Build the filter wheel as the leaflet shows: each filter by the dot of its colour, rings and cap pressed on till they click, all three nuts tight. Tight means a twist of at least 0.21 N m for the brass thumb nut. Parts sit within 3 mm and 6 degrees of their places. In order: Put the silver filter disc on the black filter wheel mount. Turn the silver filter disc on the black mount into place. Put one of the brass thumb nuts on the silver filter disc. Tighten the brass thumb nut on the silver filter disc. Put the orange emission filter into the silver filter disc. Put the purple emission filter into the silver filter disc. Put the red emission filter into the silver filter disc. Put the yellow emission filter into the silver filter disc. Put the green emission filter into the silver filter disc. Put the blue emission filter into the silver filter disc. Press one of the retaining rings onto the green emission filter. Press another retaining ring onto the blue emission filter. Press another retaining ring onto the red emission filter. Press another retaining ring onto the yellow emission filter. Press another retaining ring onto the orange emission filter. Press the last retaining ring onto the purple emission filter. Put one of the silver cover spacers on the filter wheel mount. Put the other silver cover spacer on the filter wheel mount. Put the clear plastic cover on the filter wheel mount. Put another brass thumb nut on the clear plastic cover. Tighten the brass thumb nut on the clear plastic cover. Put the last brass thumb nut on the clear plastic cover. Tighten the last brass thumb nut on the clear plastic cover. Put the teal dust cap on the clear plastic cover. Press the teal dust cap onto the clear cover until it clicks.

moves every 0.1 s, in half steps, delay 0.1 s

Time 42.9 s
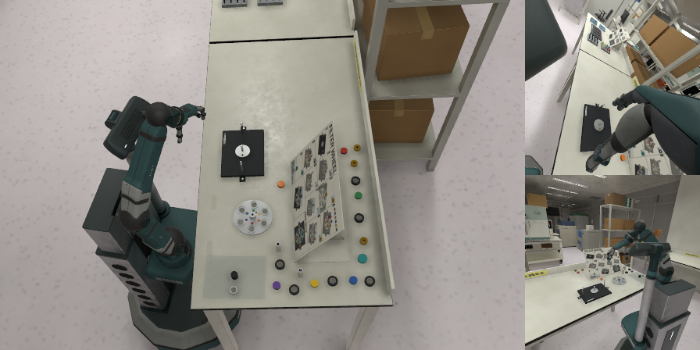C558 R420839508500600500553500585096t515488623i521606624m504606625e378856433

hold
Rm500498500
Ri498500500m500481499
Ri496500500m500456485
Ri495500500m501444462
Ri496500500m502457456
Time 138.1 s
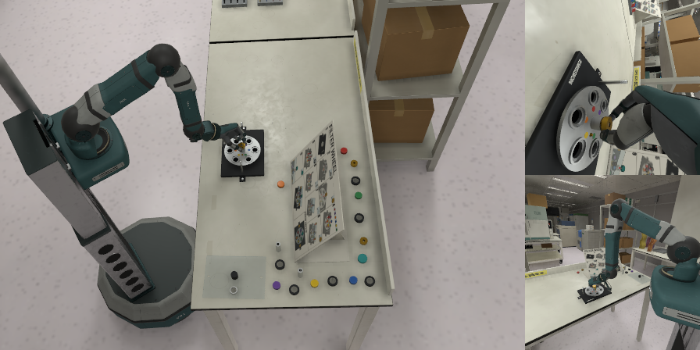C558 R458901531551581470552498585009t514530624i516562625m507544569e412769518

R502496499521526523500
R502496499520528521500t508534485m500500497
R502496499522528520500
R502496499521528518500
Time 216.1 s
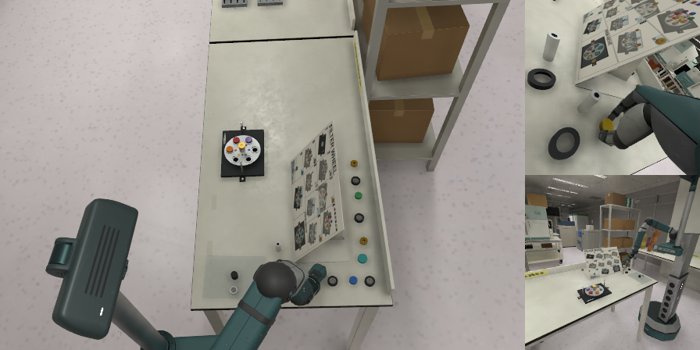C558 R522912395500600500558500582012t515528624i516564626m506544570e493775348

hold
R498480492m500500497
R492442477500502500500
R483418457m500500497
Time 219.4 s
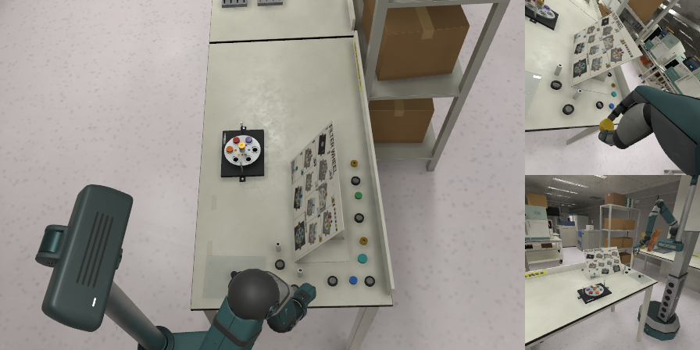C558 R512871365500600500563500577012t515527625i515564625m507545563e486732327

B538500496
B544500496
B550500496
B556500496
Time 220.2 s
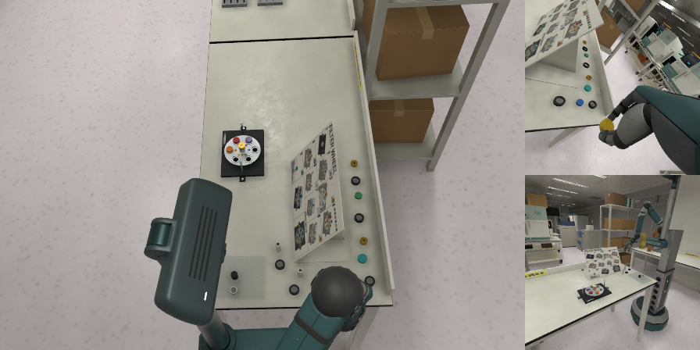C558 R558871365500600500565500576012t515528624i515564625m507545563e535732328

B573500497
B574500496
B574500497
B574499496
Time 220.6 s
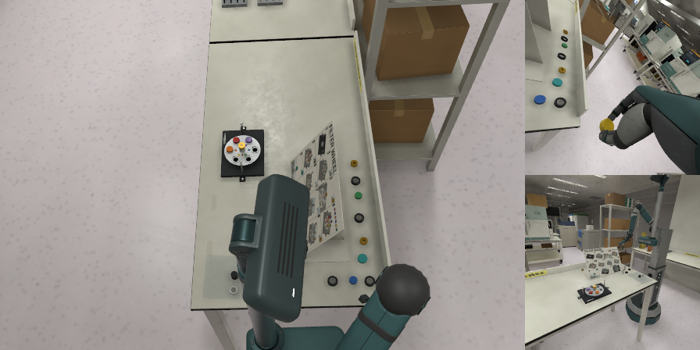C558 R589871365500600500565500576012t515528624i515564625m507545563e566732328

B573499496
B571500498
B567500499
B563500498
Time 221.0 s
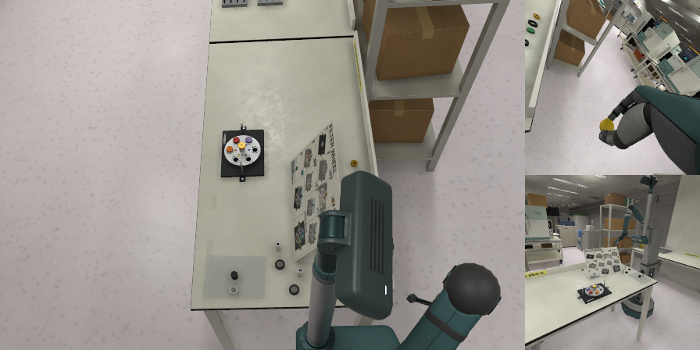C558 R621871365500600500566500575012t515528624i515564625m507545563e597732328

B559500497
B554500498
B548500498
B542500498
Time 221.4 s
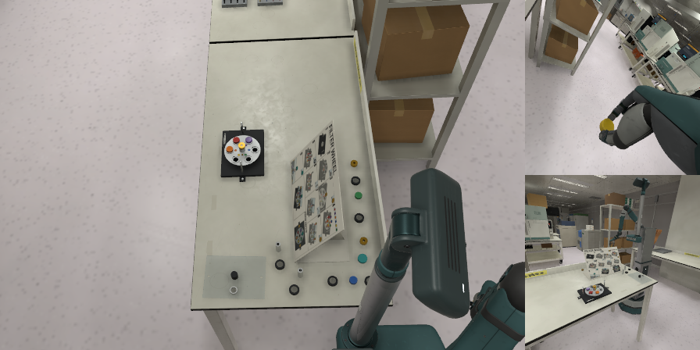C558 R643871365500600500567500575012t515528624i515564625m507545563e615732328

B535500498
B528500498
B520500499
B513500500
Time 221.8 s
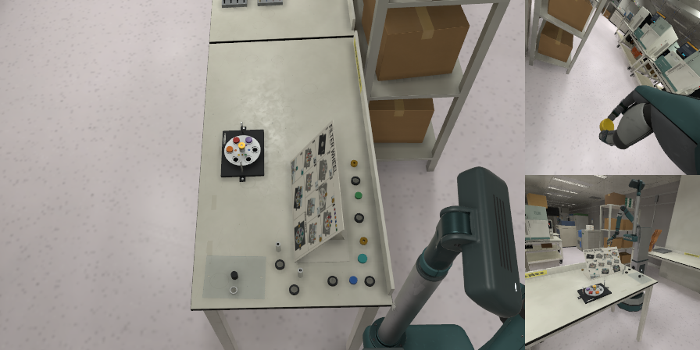C558 R659871364500600500567500574012t515528624i515564625m507545563e631732328

hold
B504500505
B507500511
B513500519
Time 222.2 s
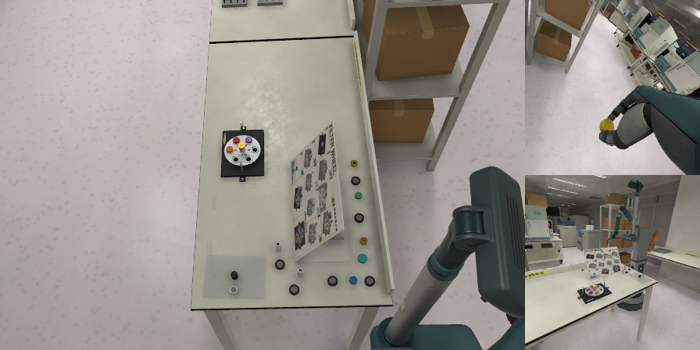C558 R662871364500600500567500574012t515528624i515564625m507545563e634732328

B519500527
R501500502 B524501534
B529501541
B534501547
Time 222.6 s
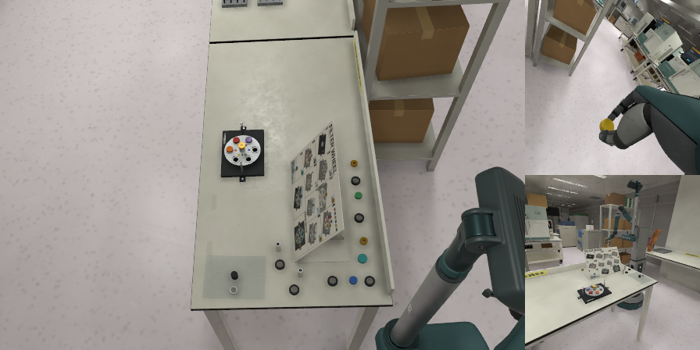C558 R663871372500600500560500580012t515528624i515564625m507545563e640732334

B539502553
B543502561
B547503565
R498500501 B551503570
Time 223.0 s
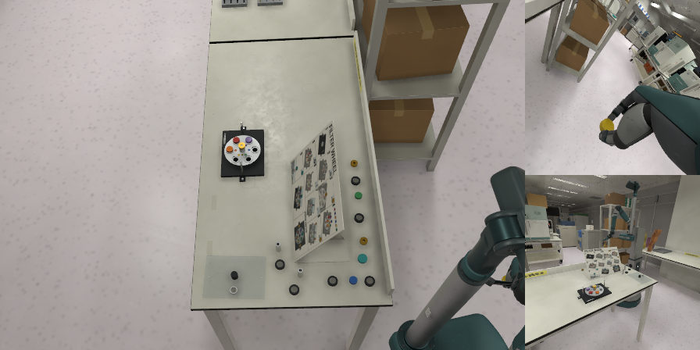C558 R665871383500600500548500588012t515528624i515564625m507545563e646732342

B554504575
B556504578
B558504580
B560505583
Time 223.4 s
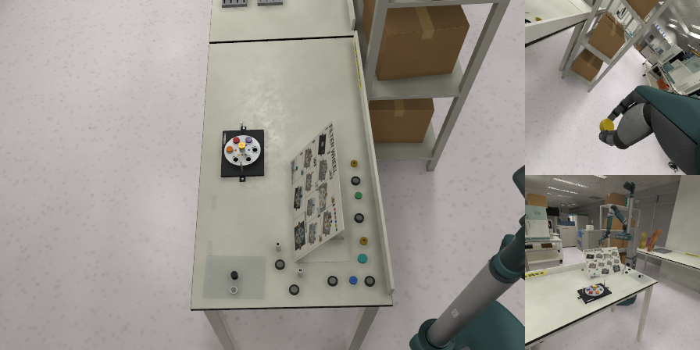C558 R664871402500600500528500596012t515528624i515564625m507545563e655731357

B561505586
R498500501 B562505585
B562505585
B561505585
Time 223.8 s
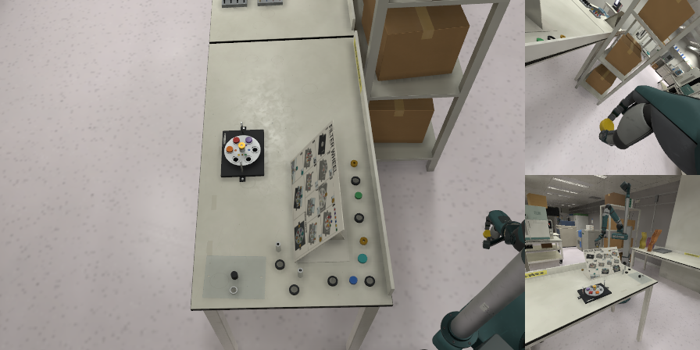C558 R658871422500600500503500600012t515528624i515564625m507545563e660731376

B561505584
B559505582
B557505580
B555505575
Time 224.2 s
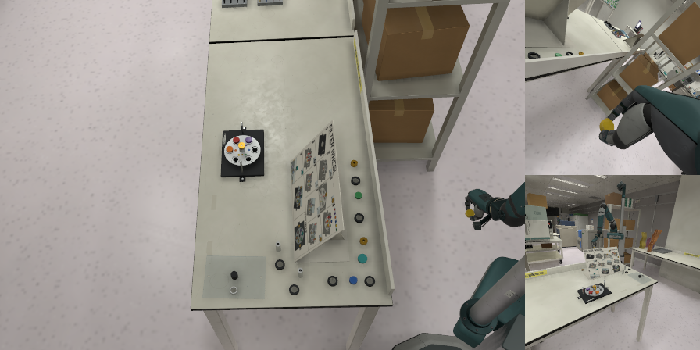C558 R646871442500600500475500597012t515528624i515564625m507545563e660731401

B553504570
R500500500 B549504566
B545503562
B541503556
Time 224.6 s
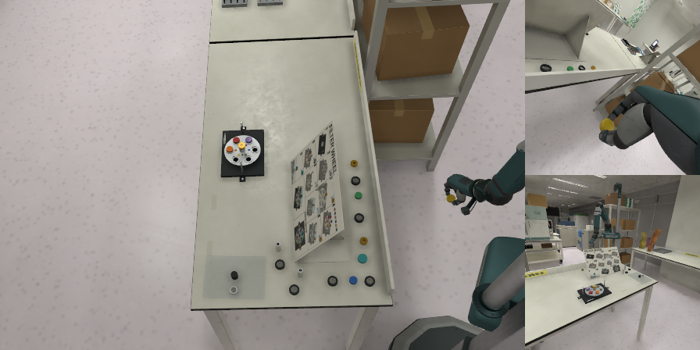C558 R635871453500600500458500591012t515528624i515564625m507545563e658731413

B537503550
B532502543
R500500500 B527502534
B521502527
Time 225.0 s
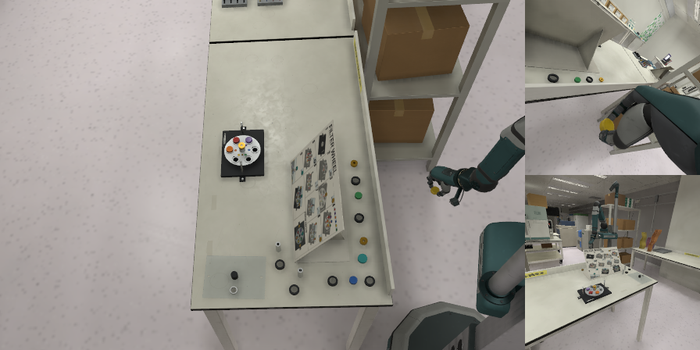C558 R624871461500600500444500583012t515528624i515564625m507545563e653731425

B516501521
B511501513
R502498499 B505501507
hold
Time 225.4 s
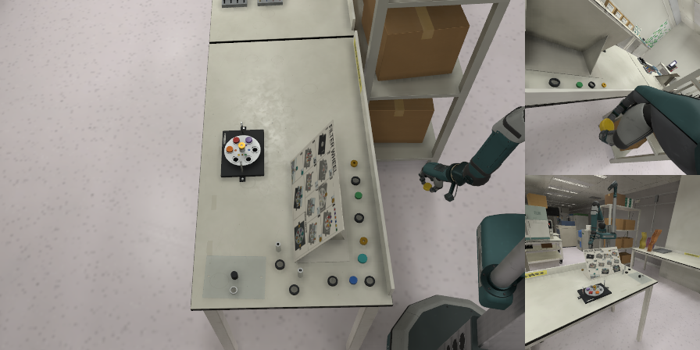C558 R619871464500600500439500579012t515528624i515564625m507545563e650732430

hold
hold
hold
hold
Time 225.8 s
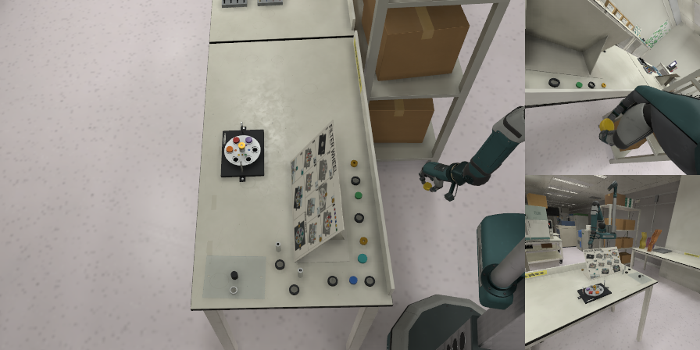C558 R619871464500600500439500579012t515528624i515564625m507545563e650731430

hold
R502500499
hold
hold
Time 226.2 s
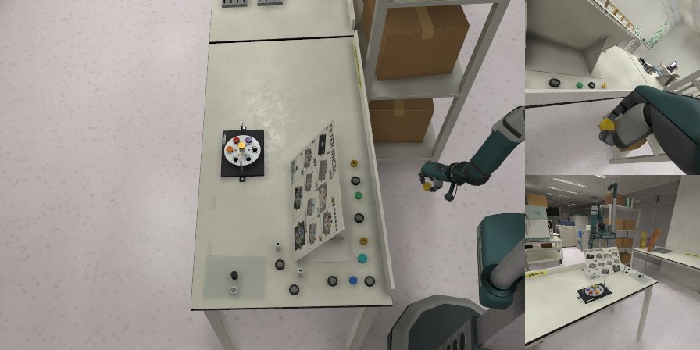C558 R619871464500600500439500579012t515528624i515564625m507545563e650731430

R495504478500494500500 B500500500
R487508455500488500500
R485512442500486500500t502510497
R485512447500486500500
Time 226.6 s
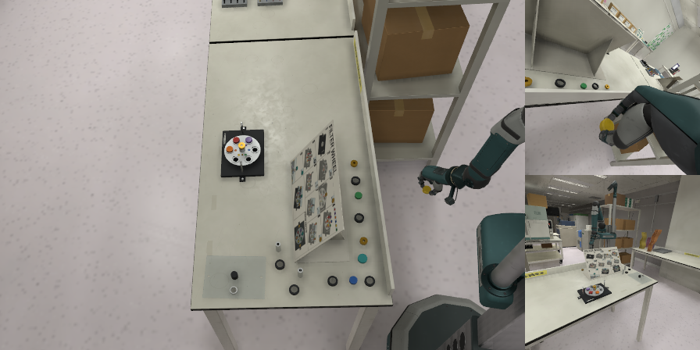C558 R618872460500600500435500576012t515528624i515564625m507545563e648732429

R489506467
R495502487
R498500496
hold
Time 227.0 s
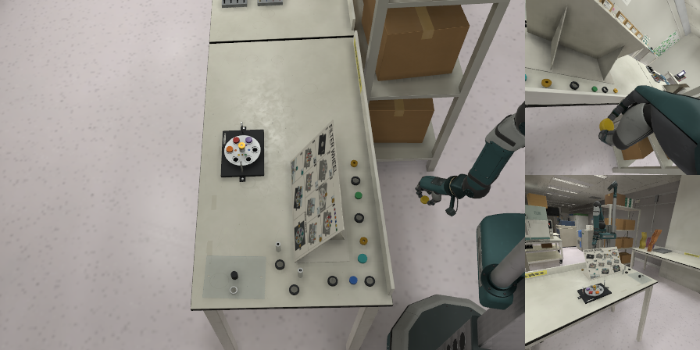C558 R616873453500600500431500572012t516528624i515564625m507545563e645733427

hold
hold
B502500500
B507500502
B514500504
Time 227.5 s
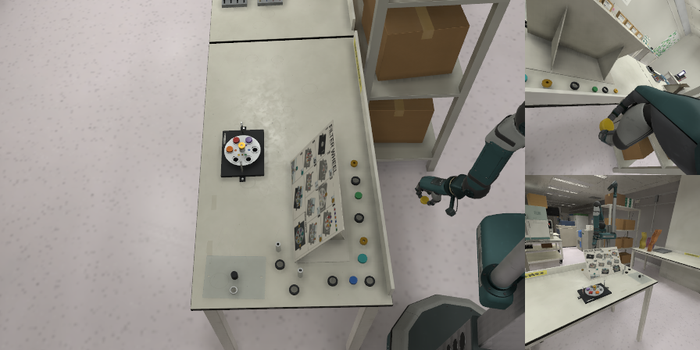C558 R615873452500600500430500572012t516528624i515564625m507545563e645733428

B522500504
B529500503
R501500502 B537500504
B543500507
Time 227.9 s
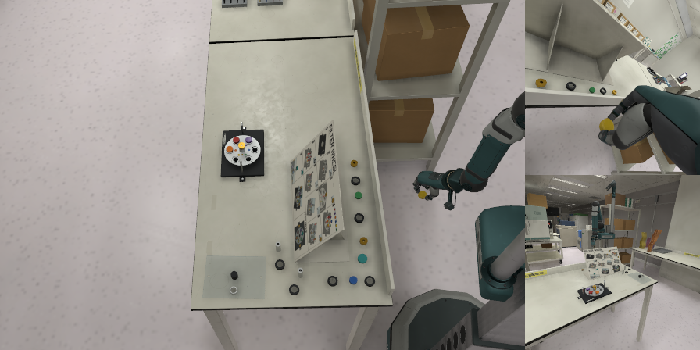C558 R615873459500600500429500570012t516528624i515564625m507545563e645733435

B550500509
B555500511
B561500514
B564500516
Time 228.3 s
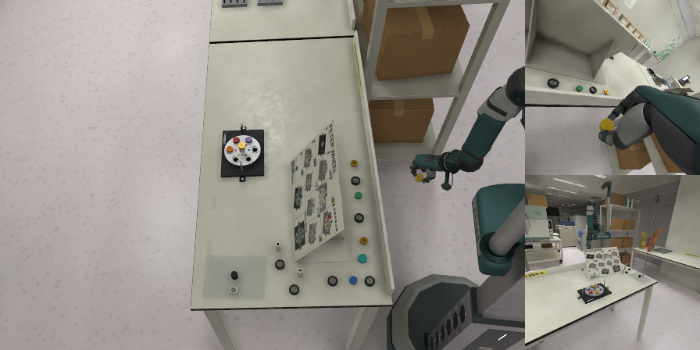C558 R614873479500600500426500567012t516528624i515564625m507545563e645733460

B568500517
B571500519
B573500521
B573501522
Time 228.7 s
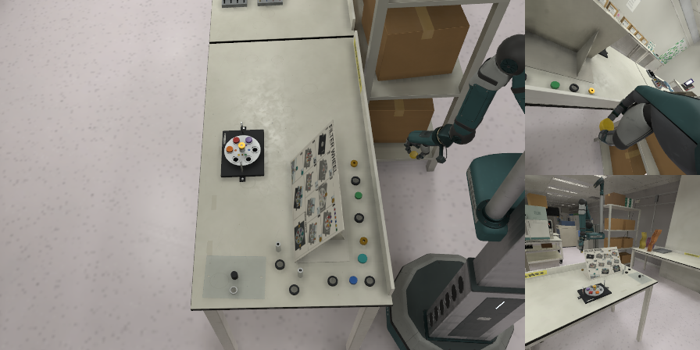C558 R613873504500600500422500563012t516528624i515564625m507545563e645733487

R499500498 B574501523
Rt500510498 B574501522
B573501522
R501500502500500500500 B571501522
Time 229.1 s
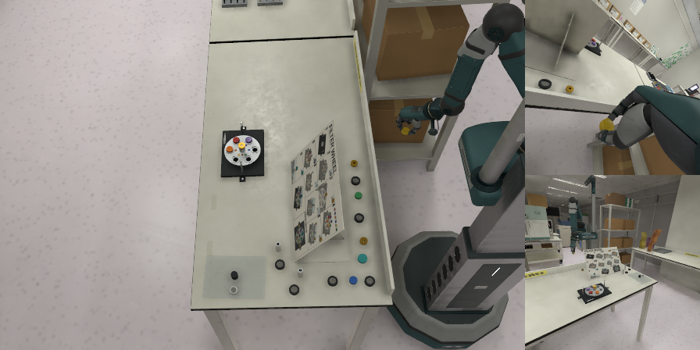C558 R609873527500600500419500559012t516528624i515564625m507545563e643733508

B568501520
B564501519
B559501518
B554500516
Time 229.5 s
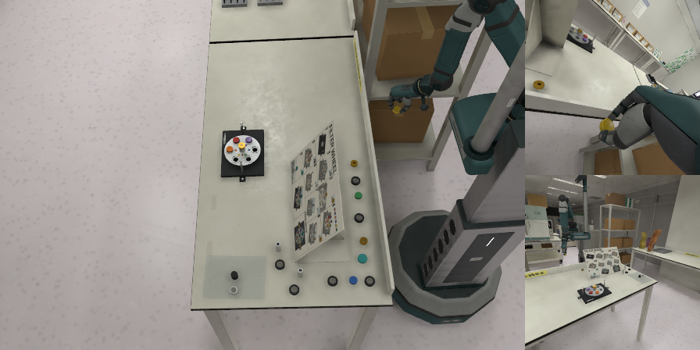C558 R605873551500600500416500554012t515528624i515564625m507545563e639733534

B549500514
B543500514
B536500512
B529500509
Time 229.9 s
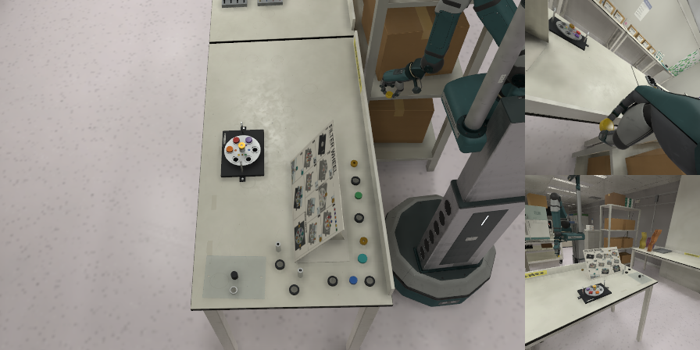C558 R600873569500600500413500550012t515528624i515564625m507545563e635733553

B521500507
B514500505
hold
B502500504
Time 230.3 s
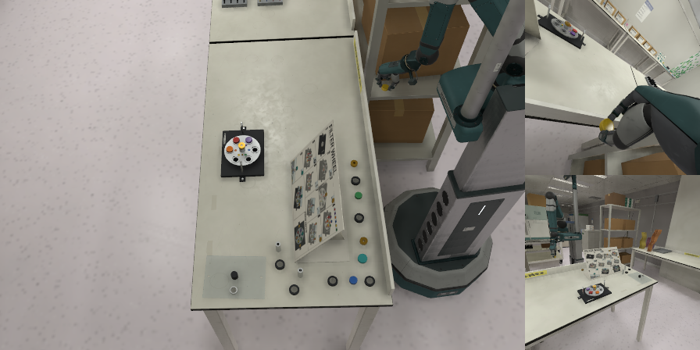C558 R598873577500600500412500548012t515528624i515564625m507545563e633733562

B501500509
B504500517
B506500524
B507500532
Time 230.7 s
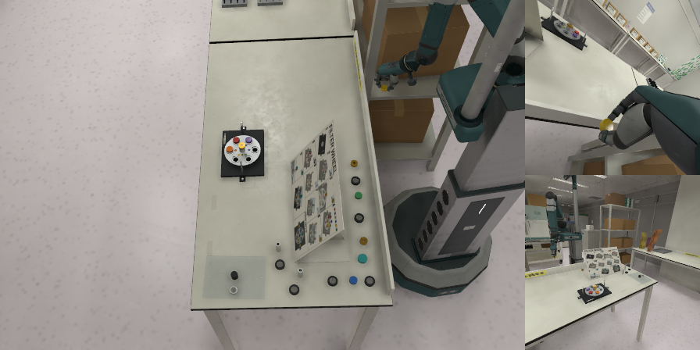C558 R596873575500600500411500545012t515528624i515564625m507545563e631733561

B508500539
B510500545
R499500498 B512500551
B514501557
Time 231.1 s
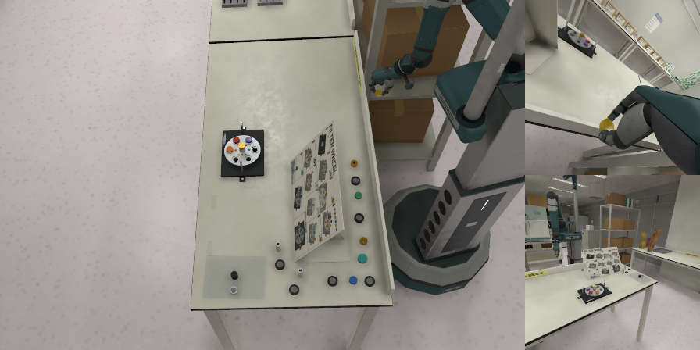C558 R590873569500600500407500536012t515528624i515564625m507545563e627733558

B515501563
B516501568
B517501572
B518501576
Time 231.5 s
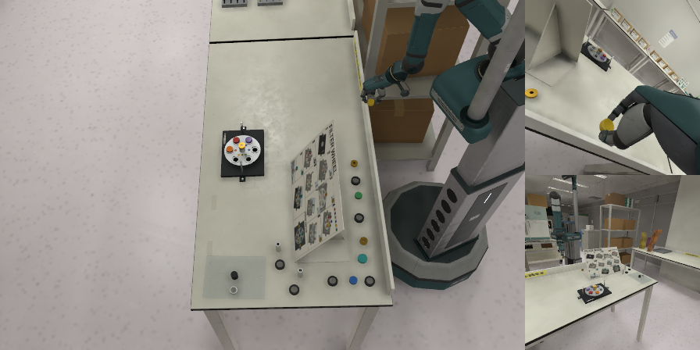C558 R580873555500600500401500516012t515528624i515564625m507545563e617733551

R500500500 B519501579
B519501582
B520502585
B520502587
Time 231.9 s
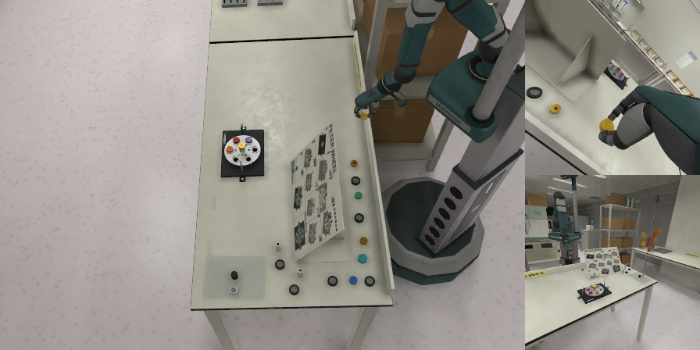C558 R573873539500600500400500496012t515528624i515564625m507545563e611733545

B520502587
B520502587
B521502586
B521502586
